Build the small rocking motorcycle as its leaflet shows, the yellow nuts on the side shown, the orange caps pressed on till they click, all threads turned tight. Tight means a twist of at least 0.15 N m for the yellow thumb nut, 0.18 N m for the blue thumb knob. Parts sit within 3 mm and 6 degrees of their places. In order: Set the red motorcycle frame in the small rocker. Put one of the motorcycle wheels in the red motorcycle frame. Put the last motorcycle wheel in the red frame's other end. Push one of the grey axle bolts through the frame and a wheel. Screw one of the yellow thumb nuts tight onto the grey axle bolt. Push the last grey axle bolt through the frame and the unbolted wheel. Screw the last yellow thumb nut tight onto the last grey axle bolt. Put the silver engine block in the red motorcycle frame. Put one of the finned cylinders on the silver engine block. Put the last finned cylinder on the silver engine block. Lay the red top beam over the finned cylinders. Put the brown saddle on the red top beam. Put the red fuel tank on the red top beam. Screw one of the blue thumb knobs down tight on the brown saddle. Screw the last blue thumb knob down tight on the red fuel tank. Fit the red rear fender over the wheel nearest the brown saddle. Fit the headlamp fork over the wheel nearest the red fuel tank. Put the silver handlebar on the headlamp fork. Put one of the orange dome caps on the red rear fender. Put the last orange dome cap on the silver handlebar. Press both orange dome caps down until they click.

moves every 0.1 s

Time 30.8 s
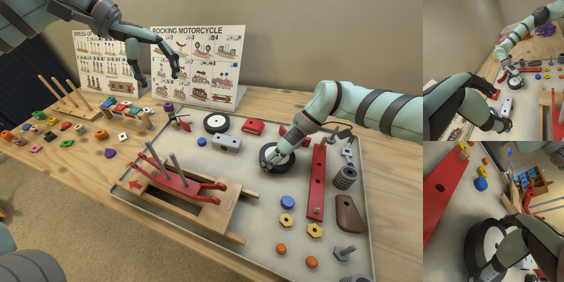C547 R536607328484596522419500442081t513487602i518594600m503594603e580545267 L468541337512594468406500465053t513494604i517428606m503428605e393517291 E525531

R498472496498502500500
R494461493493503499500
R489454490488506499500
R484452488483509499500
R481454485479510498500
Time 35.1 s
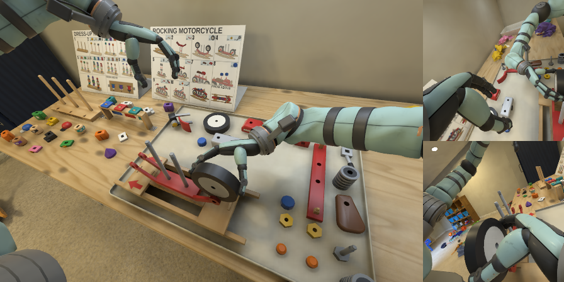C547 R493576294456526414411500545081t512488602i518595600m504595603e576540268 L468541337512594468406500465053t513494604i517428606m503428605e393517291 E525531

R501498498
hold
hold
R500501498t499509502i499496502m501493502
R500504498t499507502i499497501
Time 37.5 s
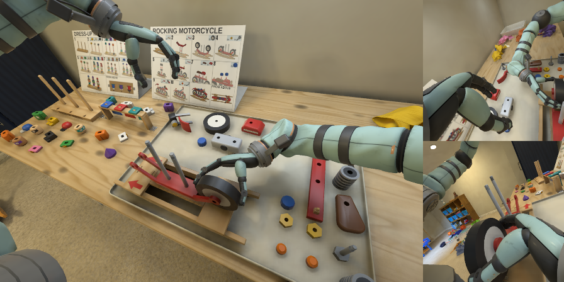C547 R493588294456526414411500545081t513487601i517596599m503595603e574548269 L468541337512594468406500465054t513494604i517427606m503428605e393518291 E525531

Lt499528492i500473491m500476494
Lt499530487i500469486m500469489
Rt498504501i500499501m501496501 Lt500523486i500478488m500473487
hold
hold
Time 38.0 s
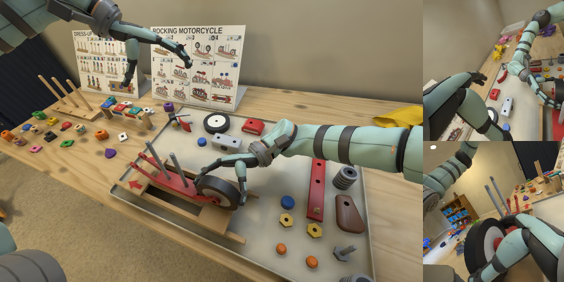C547 R493588294456526414411500545081t512487601i518596600m504595603e574548269 L468541337512594468406500465081t512530591i518391591m503392593e393518291 E525531

Lt500502497
Rt499503501m501497501 L501499499t500498502i500505504m500503503
Rt500501500i500499500m500499500 L503504502502502500500t500496504i500506504m500504504
Rt500499500i500501500m500501500 L506512506505506501500t500496504m500505504
Rt500499499i500502499m500501499 L511523513509511502500t500498501m500501500
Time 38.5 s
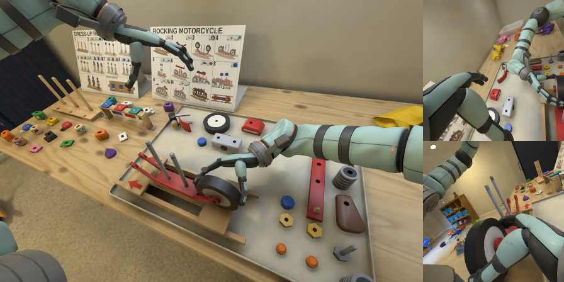C547 R493588294456526414411500545081t512486601i518597599m504595603e574548269 L469544339510595471405501469081t513528593i517395594m503393594e395518293 E525531

Rt499498499i500503498m500502498 L516534520513515502500t500495502i500505503m500502500
R501498500t499498499i500503498m500503498 L519541524515518502500t500499501i500500501m500501501e523502521
R502498501t499496498i500504497m500504497e494500502 L520544526516518502500t500497502i500502502m500502502
R504499506t498497498i500501499 L520545527513514502500t500501499i500498499m500500501
R507499511 L520546527508508501500t500501499
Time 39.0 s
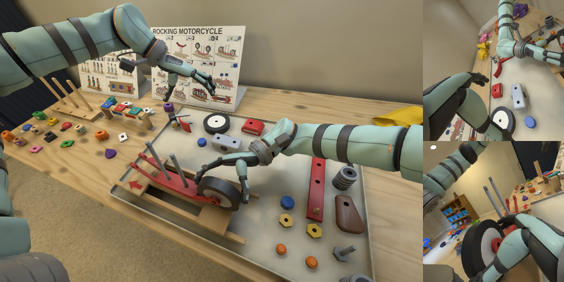C547 R494588296456526414411500546081t511482599i518601597m504599600e573548270 L479567354501600493400501499081t513525595i517397596m503395596e407520304 E525531

R512499515t500498499i500499501m500502499 L520547529502500501500
R519497517501501499500t502497499m500502499 L520546530497495500500
R529491510504504496500t503497498 L519543527495493500500
R538484500506506493500t502497499 L517538524496492500500
R546478491508507492500t501498499i500501500 L513527516498494500500
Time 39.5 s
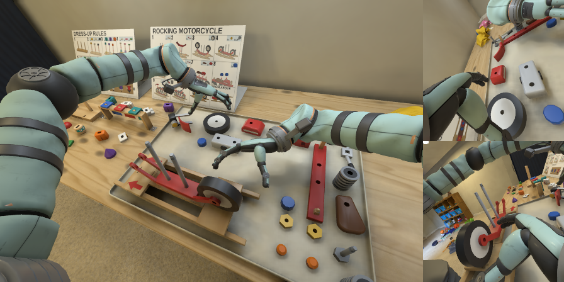C547 R507585302453533418414503550081t512479597i518600598m504602598e579543267 L489592369501599488400500493081t513526594i517396595m503395595e425533315 E525531

R551474485509509490500 L507516509499496500500
R554472483510509489500 L503506503
R554472483510509489500
R554472483509509490500
R554473483509508490500
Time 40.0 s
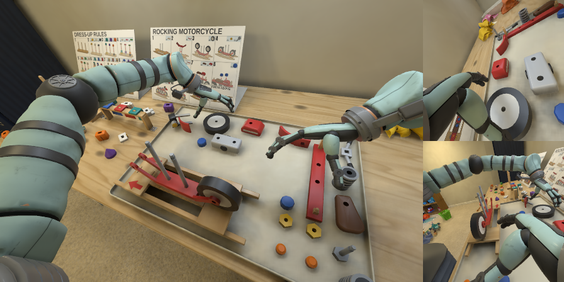C547 R536572295448556435426508567081t513478596i518601597m504602598e604521246 L490597372501599486401500489081t513526594i517396595m503395595e429537318 E525531

R554473483510508489500
R553473483509509489500e518475452
R553473483509509489500e514479452
R553473483509509489500 L500498499
R553472483509509489500
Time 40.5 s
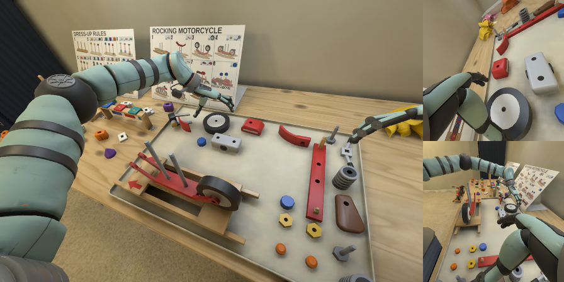C547 R566559287451576457441508581081t513478596i518601597m504602598e614508217 L490597372501599487401500489081t513526594i517396595m503395595e429537318 E525531

R553473483509509489500
R553473484509509488500e509505462
R552474484509509488500
R549475484509508489500
R544478486508507491500
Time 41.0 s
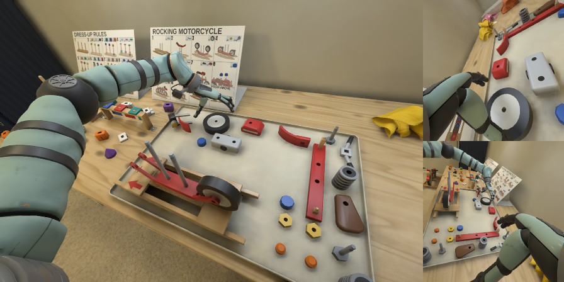C547 R595546279462590480458502591081t513478596i518601597m504602598e619511195 L490597373501599487401500489081t513526594i517396595m503395595e429538318 E525531

R532483490505506493500
R519489493503504495500
R508494496
hold
hold
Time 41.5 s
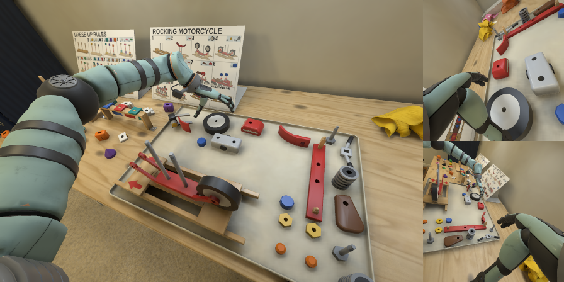C547 R605541277468594488464500593081t513478596i518601597m504602598e619513189 L491597373501599487401500489081t513526594i517396595m503395595e429538318 E525531

hold
hold
hold
R498498500 L499498499
L498499499
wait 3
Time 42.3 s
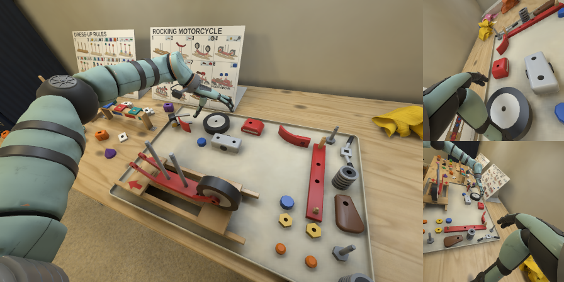C547 R605541277468594488464500593081t513478596i518601597m504602598e619512190 L490597373501599487401500489081t513526594i517396595m503395595e429538318 E525531

L500502498
L500508498500499499500
L500513498
L500516499
L500516499
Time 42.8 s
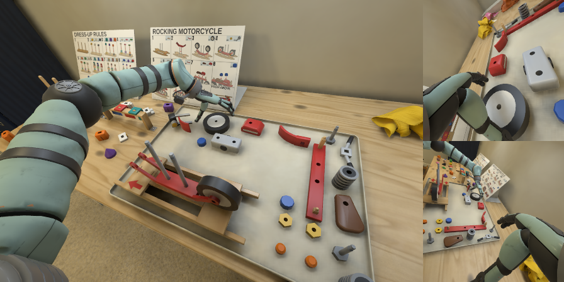C547 R605541277468594488464500593081t513478596i518601597m504602598e619513190 L491603373502599486401501488081t513526594i517396595m503395595e429541318 E525531

L500514498
L500509498500500500500
L499505499
L499501499
hold
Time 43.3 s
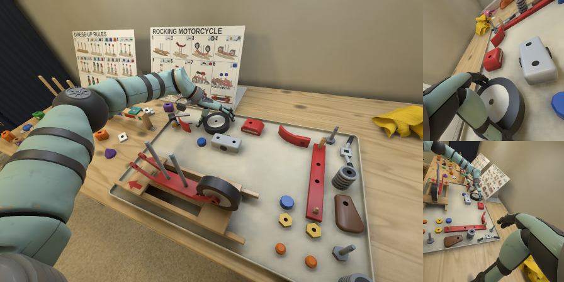C547 R605541277468594488464500593081t513478596i518601597m504602598e619513190 L491609373502599486401500488081t513526594i517396595m503395595e430544319 E525531

hold
Lt500499501i500503502m500503502
Lt500496503i500506504m500505504
hold
Li500505503m500505503
Lt500498502i500505503m500506503
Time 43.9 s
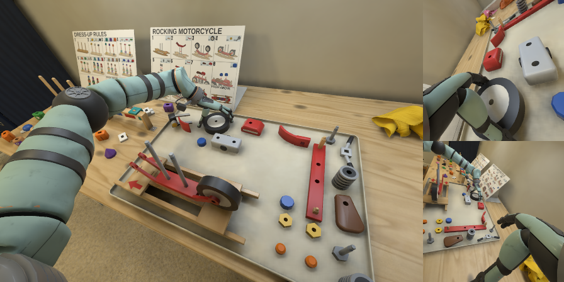C547 R605541277468594488464500593081t513478596i518601597m504602598e619512190 L491608373502599486401500488081t513522597i517402599m503401600e430544319 E525531

Lt500498501m500505503
Lt500497502i500499500m500505503
Lt500496502i500498499m500504503
Lt500496502m501500500
Lt500496502m500499499
hold
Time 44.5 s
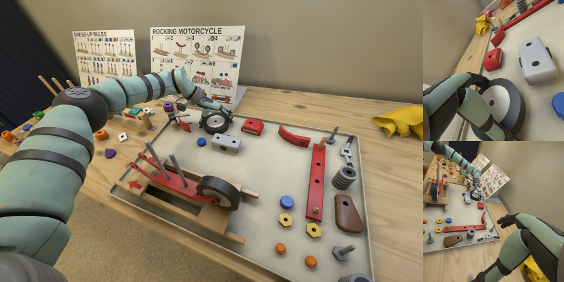C547 R605541277468594488464500593081t513478596i518601597m504602598e619513190 L491609373502599486401500488081t512517600i517401599m504404602e430544319 E525531

Lt500497502
Lt501500500i500502501m500501500
Lt500496501i500505502m500503501
Lt500490503i500509504m500505502
Lt500486504i500510504m500507502
Lm500506501
Lt500487503m500506501
Li500508503
hold
Lm500507501
hold
L499496498
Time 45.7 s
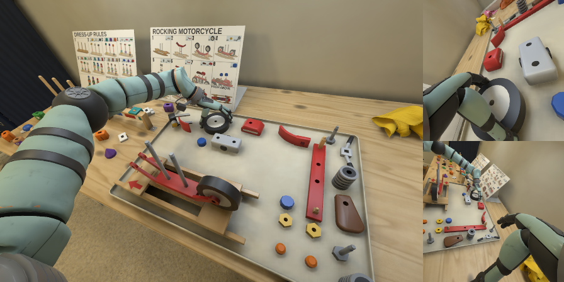C547 R605541277468594488464500593081t513478596i518601597m504602598e619512190 L491608373502599486401501488081t512513601i518405600m503405602e430544319 E525531

L499491498
L499482498
L497472496502501500500
L493462491506502499500
L489455487509503498500
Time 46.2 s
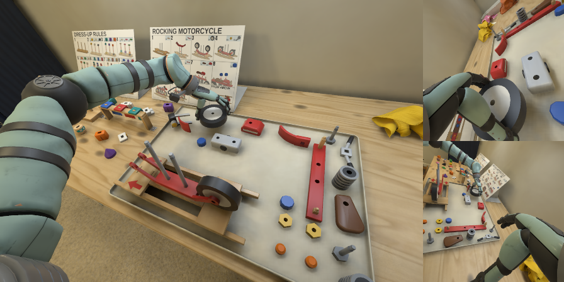C547 R604541277468594487464500593081t513478596i518601597m504602598e619512189 L489597371502600491401502490081t513513601i518405601m503406602e424536316 E525531

L484451482513504498500
L480450479516505497500
L479452477517505496500
L478456475517505497500
L475466473519506497500t500488503i498508503m502506502
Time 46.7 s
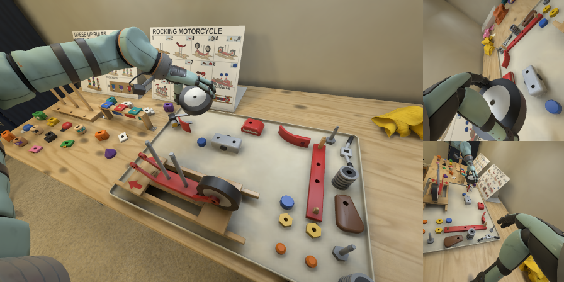C547 R605541277468594488464500593081t513478596i518601597m504602598e619513190 L478570360509597524400509501081t513513601i518405601m503406602e401524302 E525531

L473478471522507496500
L471489469524508496500
L469496467525508496500
L469500467525508495500
L469501467525509495500e471513445
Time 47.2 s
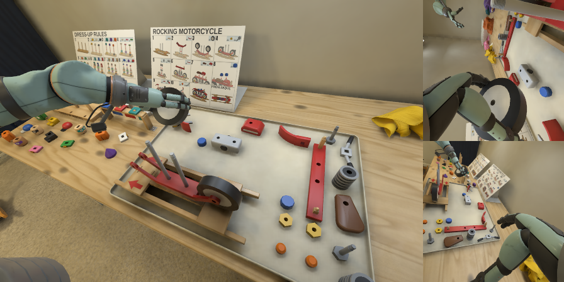C547 R605541277468594488464500593081t513478596i518601597m504602598e620512190 L464566346521577560403513519081t513513601i518405601m504406603e379525275 E525531

L468503467526508496500e475524442
L469504469525508496500e480536443
L474505475520507497500t498487503m501506501
L480507480516505497500
L483508481514505497500e499518468
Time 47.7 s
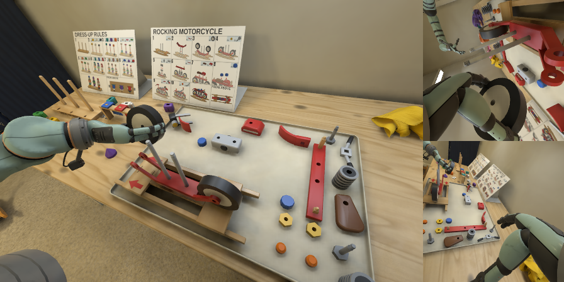C547 R605541277468594488464500593081t513478596i518601597m504602598e620512190 L449568332535544583407508535081t513513601i518405601m504406603e370543246 E525531

L485508481514506498500e501483475
L484508482514505498500e503461484
L483509484514504498500e505461493
L484508487513503498500e505472498
L487506490511502498500e503485499
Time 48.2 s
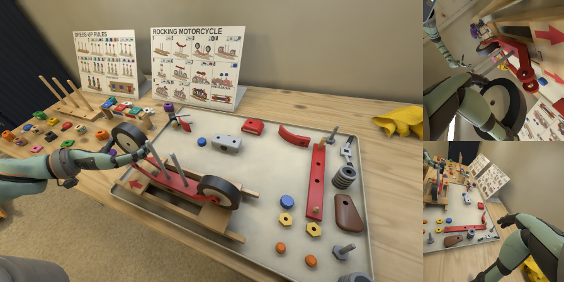C547 R605541277468594488464500593081t513478596i518601597m504602598e619512191 L440573322544518588411501545081t513513601i518405601m504405603e372529237 E525531

L491503493507501499500e502493501
L496500496503501500500e500497502
Le500499503
hold
hold
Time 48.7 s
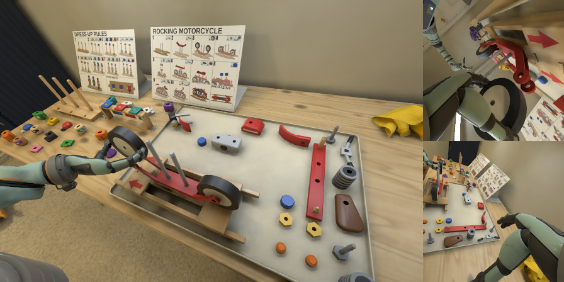C547 R605541277468594488464500593081t513478596i518601597m504602598e619512190 L439573321545514588411500546081t513513601i518405601m504405603e373527236 E525531

hold
hold
L499499499501500500500
L499499499502500499500e500499505
L499500499502501499500e500498507
L499500499502501499500e500499507
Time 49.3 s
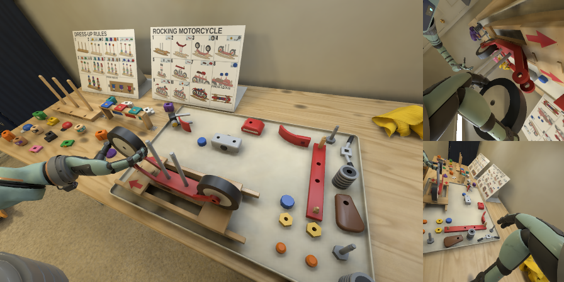C547 R605541277468594488464500593081t513478596i518601597m504602598e620512190 L439574321546512588411499546081t513513601i518405601m504405603e373527237 E525531

L499500499503501499500e499500507
L499501499503501499500i499507502e499500508
L499502499502501499500e500499508
R500499499 L499502499e501498509
L500502499e500497508
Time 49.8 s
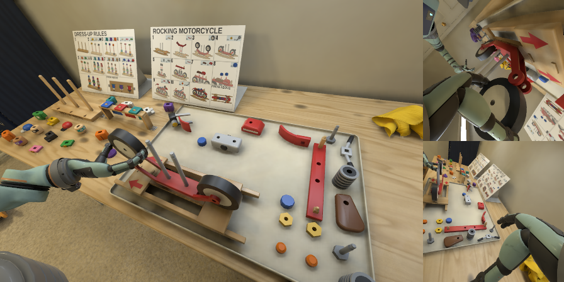C547 R605541277468594488464500593081t513478596i518601597m504602598e620512190 L438575321548508588412499548081t513513601i518405600m504405603e373526240 E525531

L500503499e500498508
L499503499e500498508
L500503499e501498508
L500502499e501497508
L500502499e501498507
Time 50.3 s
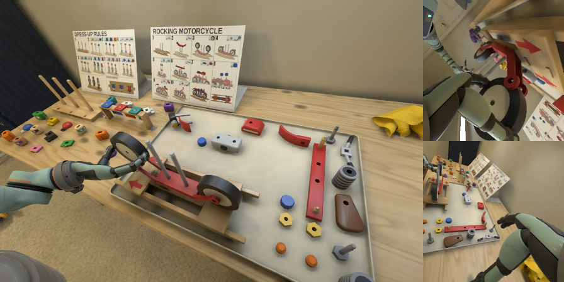C547 R605541277468594487464500593081t513478596i518601597m504602598e620512190 L438578321548508588412499548081t513513601i518405600m504405603e373525243 E525531

Le500499505
hold
hold
hold
hold
hold
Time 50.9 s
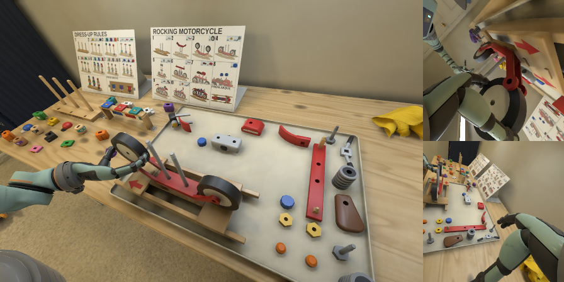C547 R605541277468594488464500593081t513478596i518601597m504602598e620512190 L438578321548508588412499548081t513513601i518405600m504405603e373524244 E525531

L500501499
L500505499t499490503i499505502m501505501e500499510
L500511499501500499500t499491502i499504501m501504500e501499518
L500518499t499492502i499503501e501501524
L500520499501500500500t499493502e502502526
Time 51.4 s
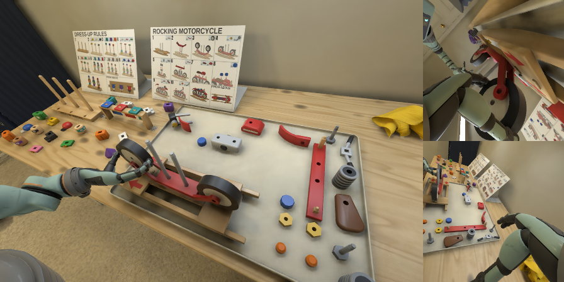C547 R605541277468594488464500593081t513478596i518601597m504602598e620512190 L438585321548507588412500548081t513513601i518404600m504405602e373524251 E525531

L500517499m500504501e503501525
L500511499t499494502e503501519
L500505498i499503502e502500511
Le501500506
hold
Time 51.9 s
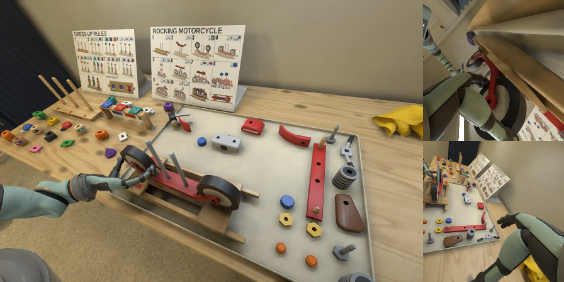C547 R605541277468594488464500593081t513478596i518601597m504602598e620512190 L438590321548506588412499548081t512513601i518403600m504405602e374524259 E525531

Lt500494501i499503501
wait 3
Ri500499500m500499500
Rt500502502i498496502m499486503
Rt501506504i497492504m500454495
Rt500510506i496490506m501441476
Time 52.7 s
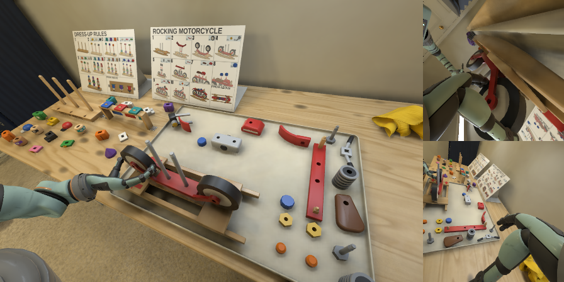C547 R605541277468594488464500593081t513479598i516598599m503585601e620512190 L438590321548506588412499548081t513512601i517403600m503405602e374524259 E525531

Rt502510505i497491505m502452464
Rm502477469
Rt500504501i499497501
hold
Rm500500498
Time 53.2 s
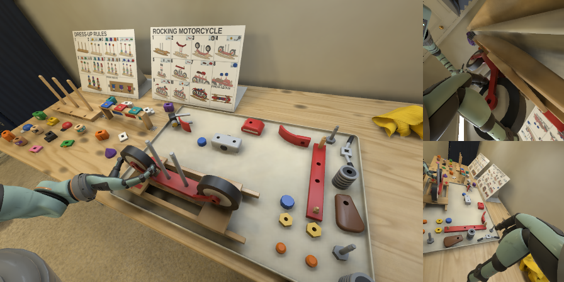C547 R605541277468594488464500593060t514490603i513588604m505537564e620512190 L438590321548506588412499548081t513512601i517403600m503405602e374524259 E525531

Rm500500499
hold
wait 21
R497503505501500499500t500507502i500498501 Lt499496501i500503501m501503500
R494508512501499498500t500514502i500492501 Lt500499500i500501500m500501500
R489516523501499496500t500517501i500488501 Lt500501500i500499500m500499500e502497506
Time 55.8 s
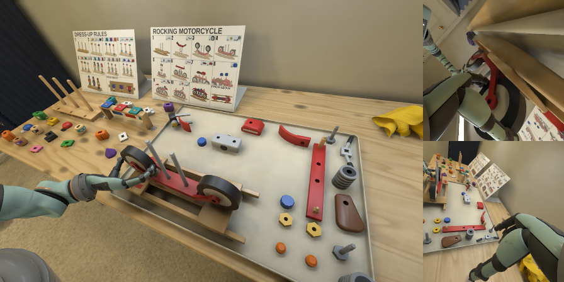C547 R604543280469594488463500593053t513495604i513585605m505537563e619512193 L438590321548506588412499548081t513513601i518403600m504404602e374524259 E525531

R485524534502499495500t500513500i500488500 Lt500502499i500499499m500499499
R483529541503498494500t500510500i500489500 L499499499t499502499i500498499m500498499
R481531544504498493500t500512500i500489500 L498499497t501502499i500498498m500498498e502497505
R480532545504498493500t500513500i500488500 L496498492t500504498i500496497m500496497e502494502
R481531545504498494500i500489500 L493497486t499503499i500498499e501494495
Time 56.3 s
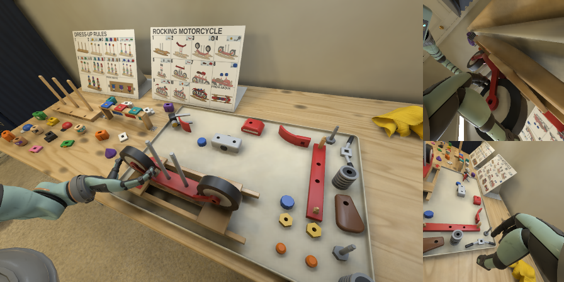C547 R596558300480597490460501592026t513513605i513568606m505537563e616509214 L438590320548507588412499548081t513515600i518401598m503402601e375522260 E525531

R481532544505498494500t500502499i500497499m500500499 L491495482499500500500t500503498m500497498
R480532544505499493500t500499500i500498500m499500500 L491492481496500501500t500503498
R480532545504499493500t500499500i500498500 L496485489491499503500t498503498
R481532545504498493500t500504499i500493499m500500499 L502477501485497505500t500503499
R483530542505498493500t500501500i500498500m501500500 L509471512479496507500t500502499
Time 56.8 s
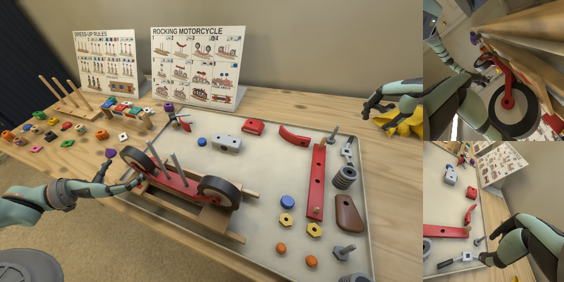C547 R585578329493600496456501590016t513519604i513559605m505537562e607516240 L435584314545521587411502545081t512521597i518399597m503399598e378513248 E525531

R485527537504499494500t500502500i500498500 L513466519475496508500
R488520527503499496500t500505499i500495499m500500499 L514464521474495508500
R493511516503499497500t499500500i500499500m499500500 L515464521474495509500e521474505
R497504507t500499500i500502500 L516463521474495508500e516483510
Rt500498501m500500501 L516463522474494508500e518484519
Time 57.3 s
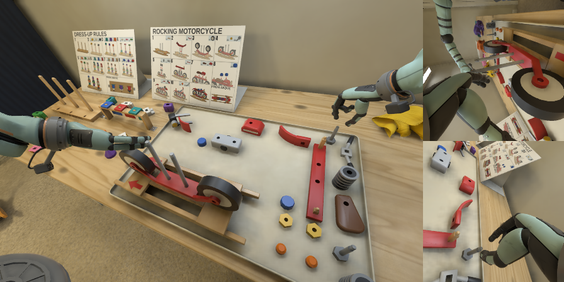C547 R579588342500600500454500589012t513521604i513556605m505537562e598523252 L442568325529568567406506535081t512522596i518399597m503399598e390496247 E525531

L516464524474494508500e523484529
Ri499501500 L516465524474494508500e524488535
L517466523473494508500e521495540
L516466523474494508500e519503544
L514468522476495507500e521507545
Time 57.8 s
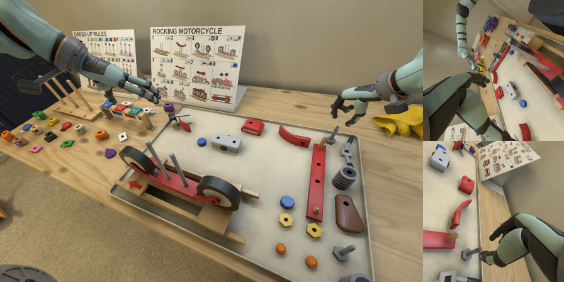C547 R579588342500600500454500589014t513520605i513558605m505537562e598523252 L449552336511595530403503523081t512522596i518399597m503399598e402491266 E525531

L512472519478495506500e525508543
L509479513484496504500e522507533
L507487507491498502500e516506521
L504492501496499501500e509503512
L501496498e504501505
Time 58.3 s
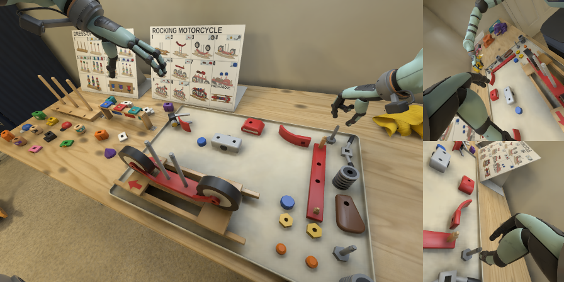C547 R579588342500600500454500589014t513520605i513558605m505537562e598523252 L454541343499600499401500516081t512522596i518399597m503399598e412493279 E525531

hold
hold
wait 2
L501499498
R501498498
hold
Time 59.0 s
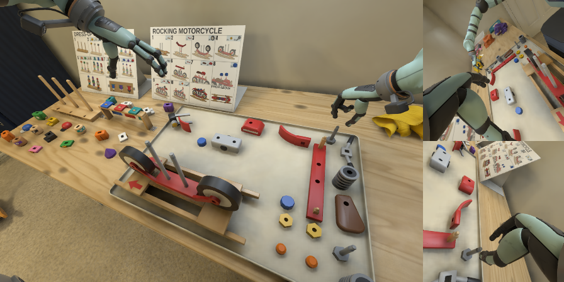C547 R579588342500600500454500589014t513520605i513558605m505537562e599523252 L454541343500600500401500516081t512522596i518399597m503399598e412493280 E525531

hold
hold
R500503498
R500509498
R500514499500499500500
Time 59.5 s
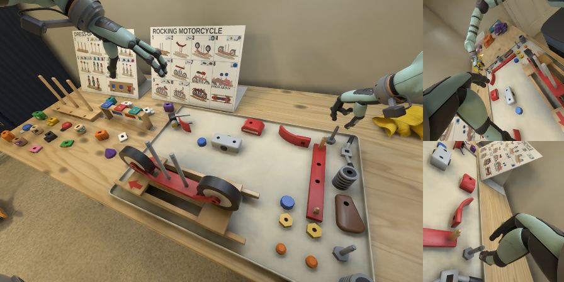C547 R579590342500600500454500589014t513520605i513558605m505537562e599524252 L454541343500600500401500516081t512522596i518399597m503399598e412493280 E525531

R500517499
R500516499500499500500
R500513498
R500509498
R500505498
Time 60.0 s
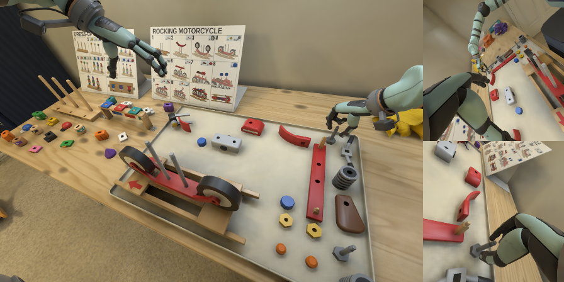C547 R579599342500600500453500588014t513520605i513558605m505537562e599529254 L454541343500600500401500516081t512522596i518399597m503399598e412493280 E525531

hold
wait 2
Rt500506500i500496500
hold
Ri500496500
Rt500505500i500496500
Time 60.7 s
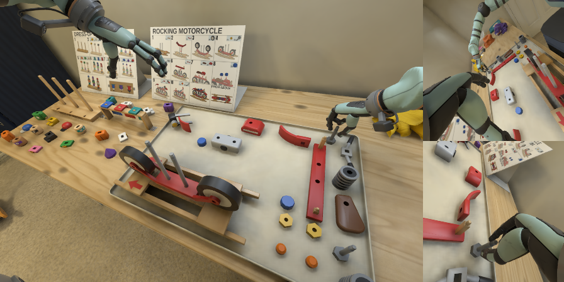C547 R579599342500600500453500588008t513526605i513555605m505537562e599530254 L454541343500600500401500516081t512522596i518399597m503399598e412493280 E525531

Rt500505500i501496500
Ri501496500
Rt500505500i501495500
Rt500505500i500496500
Rt500502500
